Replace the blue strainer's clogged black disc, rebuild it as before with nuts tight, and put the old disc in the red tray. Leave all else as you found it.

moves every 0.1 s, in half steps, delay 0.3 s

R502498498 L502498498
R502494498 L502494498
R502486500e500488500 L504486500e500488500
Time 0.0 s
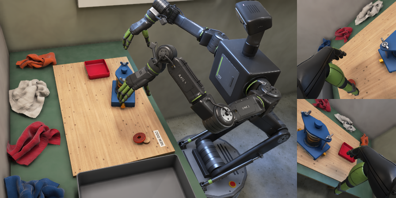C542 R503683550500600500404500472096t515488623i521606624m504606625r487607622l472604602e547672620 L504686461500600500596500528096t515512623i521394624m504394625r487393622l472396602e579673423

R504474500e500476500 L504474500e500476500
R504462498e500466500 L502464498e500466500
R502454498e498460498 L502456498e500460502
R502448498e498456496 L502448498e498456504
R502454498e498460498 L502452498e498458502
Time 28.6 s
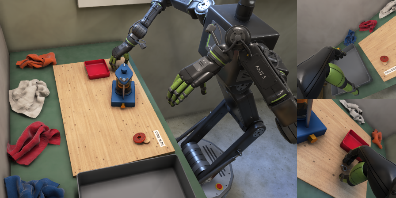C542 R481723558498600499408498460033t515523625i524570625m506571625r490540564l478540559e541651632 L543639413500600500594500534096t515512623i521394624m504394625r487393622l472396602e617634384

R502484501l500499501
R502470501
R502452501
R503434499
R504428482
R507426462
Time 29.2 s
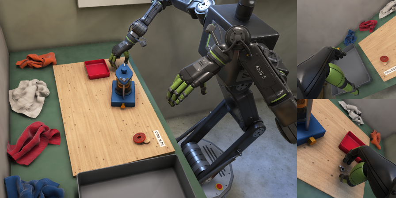C542 R481717558498600499408497460036t515521625i524572625m506572625r490540566l478539560e542649633 L543639413500600500594500534096t515512623i521394624m504394625r487393622l472396602e617634384

R509426440
R511424428
R514422422502500501500
R514422420
R514424420e431496428
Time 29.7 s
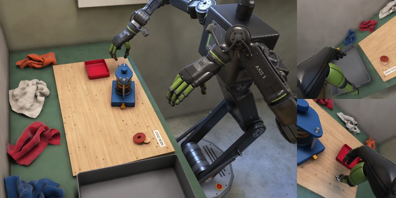C542 R483697546498600499408497461036t515521625i524572625m506573625r490540566l478539560e535649628 L543639413500600500594500534096t515512623i521394624m504394625r487393622l472396602e617634384

R513428417e432486424
R514440414
R514456409
R515474406
R515488406
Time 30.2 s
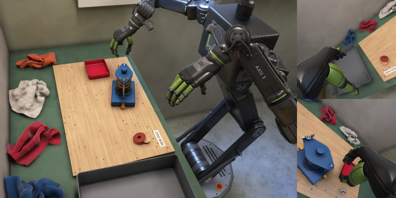C542 R486678523498600499408498461036t515521625i524572625m506573625r490540566l478539560e517648608 L543639413500600500594500534096t515512623i521394624m504394625r487393622l472396602e617634384

R515496406
R517502406
R515508424e485496420
R511514447
R505520474
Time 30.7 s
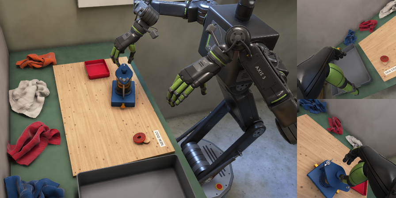C542 R490675499498600499408498461036t515521625i524572625m506573625r490540566l478539560e507648586 L543639413500600500594500534096t515512623i521394624m504394625r487393622l472396602e617634384

R502524494
R501514503
hold
hold
hold
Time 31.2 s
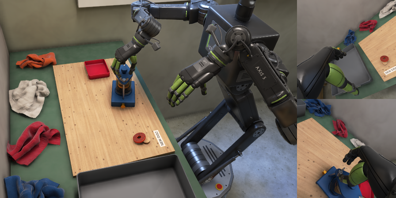C542 R491680489498600499408498461036t515521625i524572625m506573625r490540566l478539560e505649573 L543639413500600500594500534096t515512623i521394624m504394625r487393622l472396602e617634384

hold
hold
R500500506
hold
hold
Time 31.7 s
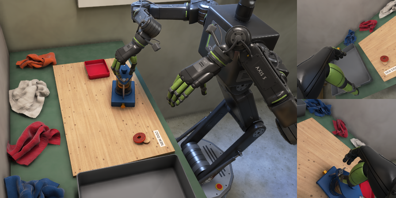C542 R491680489498600499408498461036t515521625i524572625m506573625r490540566l478539560e505649573 L543639412500600501594500534096t515512623i521394624m504394625r487393622l472396602e617634384

hold
R499500497
R493502489
R488506481
R484512475
R487518483
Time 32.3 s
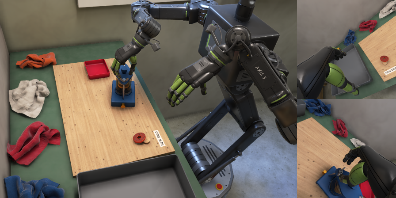C542 R491681489498600499408498461036t515521625i524572625m506573625r490540566l478539560e505650574 L543639413500600500594500534096t515512623i521394624m504394625r487393622l472396602e617634384

R496522494
R499520502
R501514504
R507506509
R513502516
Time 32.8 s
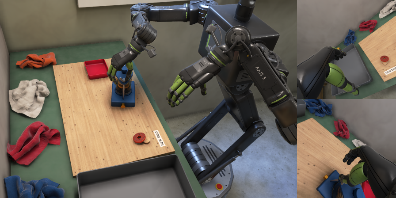C542 R488686483498600499408498460036t515521625i524572625m506573625r490540566l478539560e505652569 L543639412500600501594500534096t515512623i521394624m504394625r487393622l472396602e617634384

R514498520
R509496522
R502498524
R497498525
R492498523
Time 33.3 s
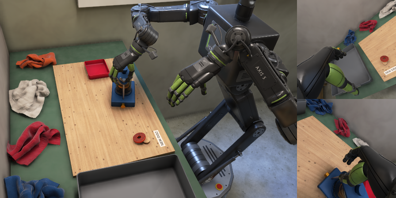C542 R489687486498600499408497461036t515521625i524572625m506573625r490540566l478539560e506653572 L543639413500600501594500534096t515512623i521394624m504394625r487393622l472396602e617634384

R486498520t499500499
R476498515t498500499
R466496507e499488508
R465496491t498501500e497490490
R471494475
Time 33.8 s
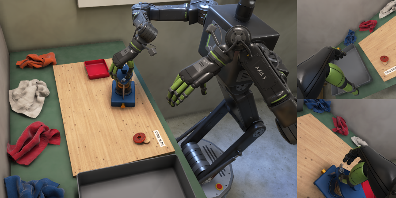C542 R487687492498600499408498461037t516521624i524572625m506573625r490540566l478539560e506654578 L543639413500600501594500534096t515512623i521394624m504394625r487393622l472396602e617634384

R490496462t499503500
R510496461t501504500
R531498473
R543498488t503502500
R543498509t503500500
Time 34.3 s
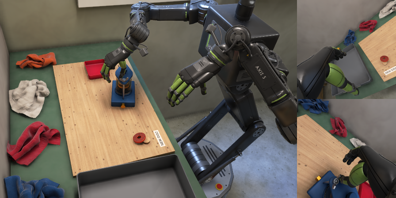C542 R481687486498600499408498461037t512520624i524572625m506573625r490540566l478539560e505652571 L543639413500600500594500534096t515512623i521394624m504394625r487393622l472396602e617634384

R536498530t503498500
R517498542
R496498545t500497501
R478498537t499497501
R464498523e502492524
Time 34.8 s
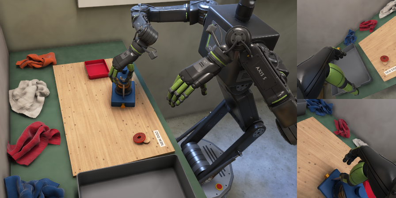C542 R490687486497600499408497460033t516524624i524572625m506573625r490540566l478539560e506653573 L543639412500600501594500534096t515512623i521394624m504394625r487393622l472396602e617634384

R460498500t498499500e498490499
R464496481
R480496467t498501499
R497496461t499502499
R519498464t500503499
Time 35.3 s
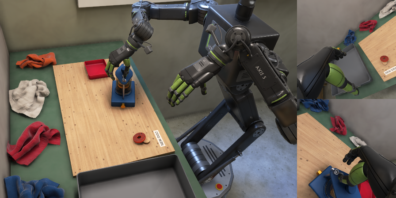C542 R482687491498600499408498461039t516519625i524572625m506573625r490540566l478539560e506652577 L543639413500600500594500534096t515512623i521394624m504394625r487393622l472396602e617634384

R536498477t502503500
R544498497
R541498517t503500501
R528498534t502498501
R511498545
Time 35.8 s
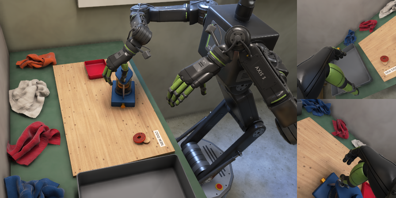C542 R485686483498600499408498460034t513523624i524572625m506573625r490540566l478539560e505653569 L543639412500600501594500534096t515512623i521394624m504394625r487393622l472396602e618634384

R491498543t500497500
R472498535e504492531
R463498514t498498500
R460498494
R468496476t498501500
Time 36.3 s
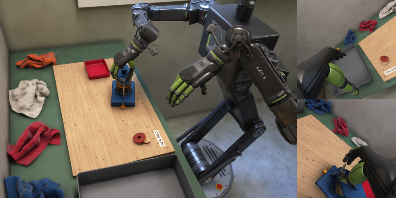C542 R488686491498600499408497461036t517521625i524572625m506573625r490540566l478539560e506653578 L543639413500600500594500534096t515512623i521394624m504394625r487393622l472396602e617634384

R483496464
R505496462t500503499
R525498467t501504499
R540498485
R546498502t502501500
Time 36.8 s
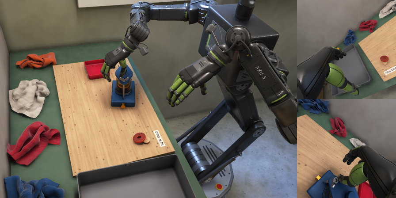C542 R480686487498600499408498461038t513519625i524572625m506573625r490540566l478539560e505652572 L543639413500600500594500534096t515512623i521394624m504394625r487393622l472396602e617634384

R538498524t502499501
R524498541t502498501e502494530
R503498546t501497501
R483498541
R467500526t498498500
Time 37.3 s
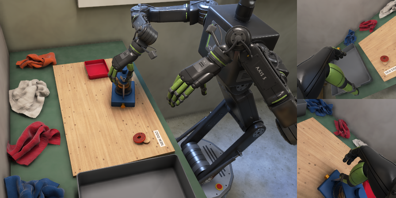C542 R490686486498600499408497461033t516524624i524572625m506573625r490540566l478539560e506652573 L543639412500600501594500534096t515512623i521394624m504394625r487393622l472396602e617634384

R459498508t498498500
R462496486t497499500
R473496469t498501500
R493498461
R514498462t500504500
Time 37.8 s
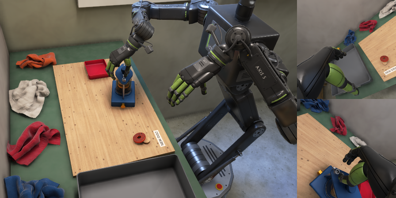C542 R484686492498600499408498461038t516519625i524572625m506573625r490540566l478539560e506652578 L543639413500600500594500534096t515512623i521394624m504394625r487393622l472396602e617634384

R531496473t502504500
R542496490
R543498511t503500500
R536500530
R517498542t502498500e502496535
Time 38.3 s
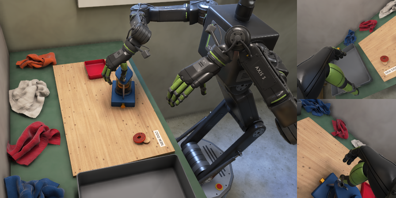C542 R483686483498600499408498461035t513522625i524572625m506573625r490540566l478539560e505652569 L543639413500600501594500534096t515512623i521394624m504394625r487393622l472396602e617634384

R496498545t500497500
R476498536
R468500523t499499500
R489500507
R519504494
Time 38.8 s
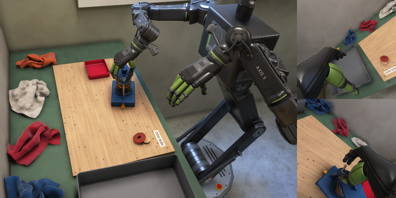C542 R489686490497600499408497461035t516522624i524572625m506573625r490540566l478539560e506652576 L543639413500600500594500534096t515512623i521394624m504394625r487393622l472396602e617634384

R532506488
R529506489
R517504495
hold
hold
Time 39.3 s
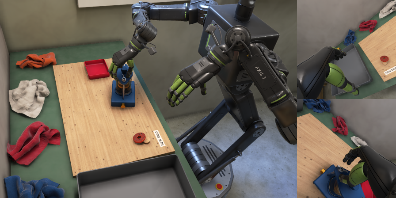C542 R490687491498600499408497461036t515521624i524572625m506573625r490540566l478539560e506653576 L543639412500600501594500534096t515512623i521394624m504394625r487393622l472396602e617634384

hold
R501498504500502500500t500505500i500496500m500495500
R501498504498504499500
Rt500505500i500496500m500495500
Rt500505500i500496500m500495500
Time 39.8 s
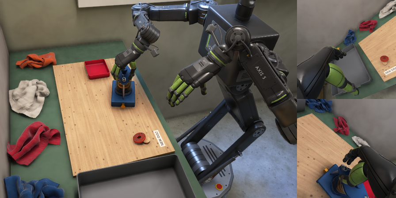C542 R491688490498600499408498461034t515522624i524571625m506572625r490540566l478539560e506654576 L543639413500600500594500534096t515512623i521394624m504394625r487393622l472396602e617634384

Rt500504500i500496500m500495500
Rt500504500i500496500m500495500
Rt500504500i500496500m500495500
Rt499504500i500496500m500495500
Rt499505500i500496500m500494500
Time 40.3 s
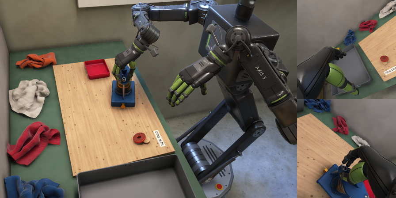C542 R491688490498600499407498462019t516530624i524564625m506563625r490540566l478539560e506654576 L543639413500600501594500534096t515512623i521394624m504394625r487393622l472396602e617634384

R503496503t500505500i500495500m500494500
R503490503t500500499i500495500m500499499
R501482503t500499499i500495500m500500499
R501470503t500503499i499500500m500497499
R500460500t500509498i499500499m500495498r500500499l501500499
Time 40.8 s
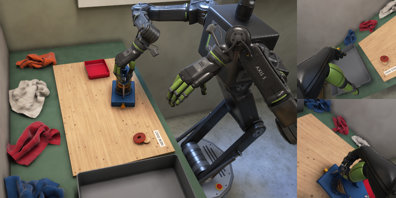C542 R491687490498600499407498462010t515533625i524558625m506558627r490540566l478539560e506654576 L543639413500600501594500534096t515512623i521394624m504394625r487393622l472396602e617634384

R494464483502508501500t501512497i499499499m500494498r500500497l501500497
R485474465500516500500t500509498
R479488452499520502500t500509498i499496499m499494498r500500497l501500497
R480504450499520502500r500500497l501500497e499490438
R485526460500516500500t500510497
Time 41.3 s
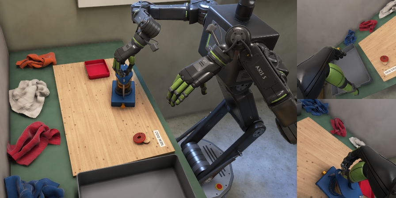C542 R489679486498600499405498468009t516535624i524558625m507558626r490540564l479539558e505649569 L543639413500600500594500534096t515512623i521394624m504394625r487393622l472396602e617634384

R489544472500512500500m500494497r500500497l500500498
R489566472499512502500i499495498r500500497l500500498
R486578467499514502500l500500498
R487588465500516500500t499511496r500501498l500501498
R487590465498514499500t500513496m500493497
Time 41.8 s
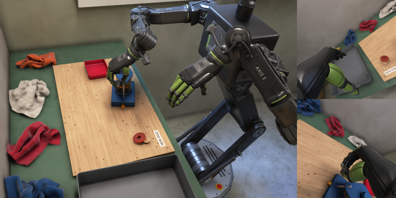C542 R485686476498600500402498481008t516535624i523558625m506557626r490540560l479539554e505650558 L543639412500600501594500534096t515512623i521394624m504394625r487393622l472396602e617634384

R489592472497512501500e520542463
R492586480499508502500r499501499l500501499e519534471
R497572490499504502500m499493497e516530480
R501554498
R502534501t499512496r500501499l500501499
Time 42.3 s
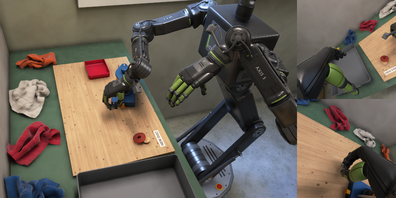C542 R481711467498600500400498494008t516535624i523558625m507557626r491541558l479540552e510662547 L543639412500600501594500534096t515512623i521394624m504394625r487393622l472396602e617634384

R501520503
hold
hold
R501498503
hold
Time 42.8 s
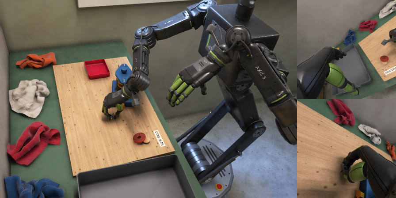C542 R481723466497600500400497495008t515535624i523558625m506557626r490542556l478542551e513668544 L543639413500600500594500534096t515512623i521394624m504394625r487393622l472396602e617633384

Rt500509498i500496499m500495498r500501500
Rt500503499i500499499m500498499
Rt500499500i500501500m500501500r500499500
Rt500497500i499504500m500503500r500499500
Rt500495500i500505501m500505500
Rt500488499i500513500m500514499r500499504l500499503
Rt500491500i500509500m500511499
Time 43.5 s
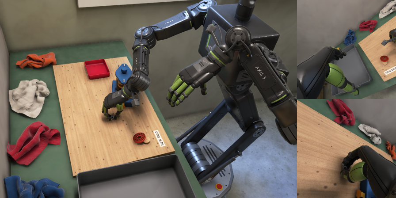C542 R481723466497600500400497495011t515533625i524559625m506559626r490542556l478542551e513668544 L543639413500600501594500534096t515512623i521394624m504394625r487393622l472396602e617634384

Rt500495500i500506500m500506500r500499507l501498506
Rm500501500l501499503
Rr500500504
Rr500500502l500500502
Rr500500502
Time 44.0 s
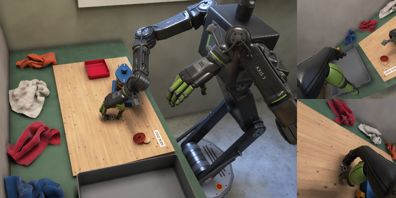C542 R481723466497600500400497495033t515523624i523570625m506571626r490540562l478540555e513668544 L543639413500600501594500534096t515512623i521394624m504394625r487393622l472396602e617634384

hold
Rl500500502
hold
R501496503t500498500i500502500m500501500
R501486503
R501474503m500501500
R501454504
R502434507
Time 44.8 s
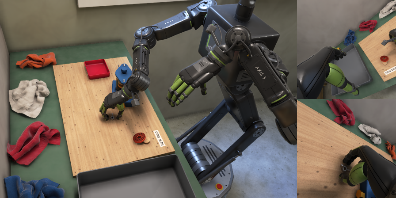C542 R481723466497600500400497495034t515522624i523571626m506571625r490540566l478539559e513668544 L543639413500600501594500534096t515512623i521394624m504394625r487393622l472396602e617634384

R503418516500494500500e481458517
R508410526500488500500
R508406537500486500500
R508406541501484498500
R509412539501484498500
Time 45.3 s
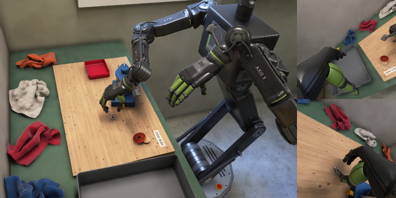C542 R481707468497600500400497491036t515521624i523572626m506572625r490540566l478539559e509659549 L543639412500600501594500534096t515512623i521394624m504394625r487393622l472396602e617634384

R512418538500484500500e489460543
R512438538500486500500e491466542
R509458539500486500500
R511474546501480498500
R514480556501474498500
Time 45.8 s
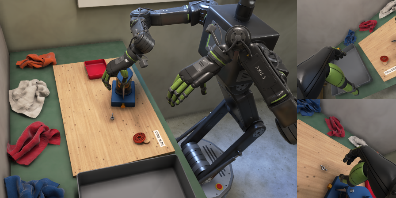C542 R483683478497600499403497477036t515521624i523572626m506572625r490540566l478539559e505649561 L543639413500600501594500534096t515512623i521394624m504394625r487393622l472396602e617634384

R516488568500470500500
R518492573500468500500
R518494573500470500500
R517498566499472497500
R512500549499478497500
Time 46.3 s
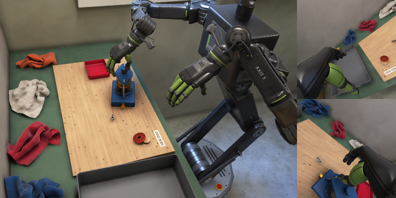C542 R487678492497600499411497455036t515521624i523572626m506572625r490540566l478539559e506649581 L543639413500600501594500534096t515512623i521394624m504394625r487393622l472396602e617634384

R508498531500486500500
R505500515
hold
hold
hold
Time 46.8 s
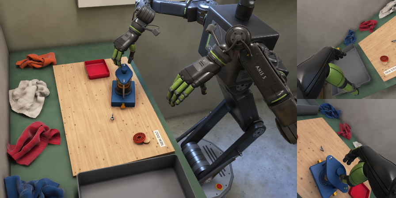C542 R490677505498600498421497438036t515521624i523572626m506572625r490540566l478539559e511650596 L543639413500600500594500534096t515512623i521394624m504394625r487393622l472396602e617634384

R501506503
R501516503
R501526503
R501530503e504510501
R502524501e502504505
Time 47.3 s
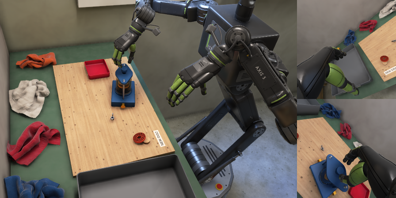C542 R490679505498600498421497438036t515521624i523572626m506572625r490540566l478539559e511651596 L543639413500600501594500534096t515512623i521394624m504394625r487393622l472396602e617634384

R502516501
hold
hold
R501498503
hold
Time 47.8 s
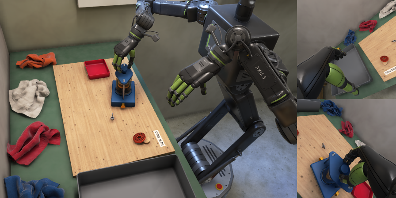C542 R490686505498600498421497438036t515521624i523572626m506572625r490540566l478539559e512652597 L543639413500600500594500534096t515512623i521394624m504394625r487393622l472396602e617634384

Rt500506500i500494500m500495500
hold
Ri500494500m500495500
Rt500505500i500494500m500495500
Rt500504500i500494500m500495500
Rt500500499i500494500m500497500
Rt500505499i500498499m500498499
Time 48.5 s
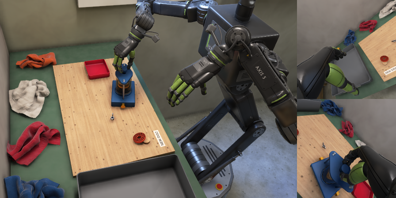C542 R490686505498600498421497438025t515527624i524567626m506567625r490540566l478539559e512652597 L543639413500600500594500534096t515512623i521394624m504394625r487393622l472396602e617634384

Rt501514496i499495498m500495497r500500498l501500498
Rt502520494i499493497m499493496r500500497
Rt501515496i499494498m499494498l501500497
R501496503i499493498m500493498r500500497
R501488503r500500497l500500498
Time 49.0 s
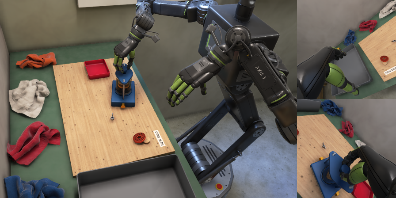C542 R490686505498600498421497438021t515528624i524563626m507564625r490540565l479539559e512652597 L543639413500600500594500534096t515512623i521394624m504394625r487393622l472396602e617634384

R501480503r500500497l500500498
R502472501500498500500
R502468501t501515496i498492498m499492497r500500497l500501498
R501460503t502517495i498491497m499491496l500501498
R497454501t502519494i498490497m499490496r500501498l500501498
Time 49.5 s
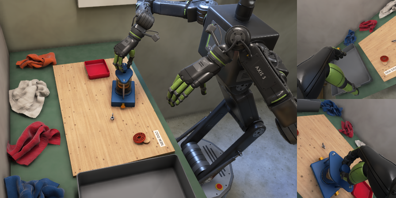C542 R490684505498600498421497439020t515529624i524563625m507565625r490540561l479540555e512652597 L543639413500600500594500534096t515512623i521394624m504394625r487393622l472396602e617634384

R481458495t502520494l500501498
R457472489r499501499
R437490481r499501499
R422508476
R422524476
